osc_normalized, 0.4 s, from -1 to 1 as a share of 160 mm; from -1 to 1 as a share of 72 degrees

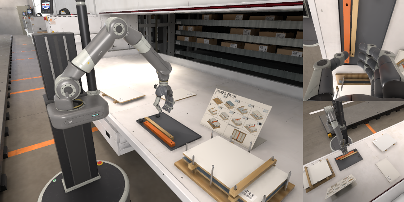R 107 574 750, 0 0 -100, 0 100 0, 28, tips 0 -27 176, 30 24 178, 0 24 178, -30 24 178. Base. Camera 1114 -156 1342, -78 49 -39, 54 84 -1

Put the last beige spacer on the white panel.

[0.000, 0.000, 0.000, 0.000, 0.000, 0.000, 0.63, 0.000, 0.000, 0.000, 0.000, 0.000, 0.000, 0.000, 0.000, 0.000, 0.000, 0.000, 0.000, -0.395, 0.000, 0.000]
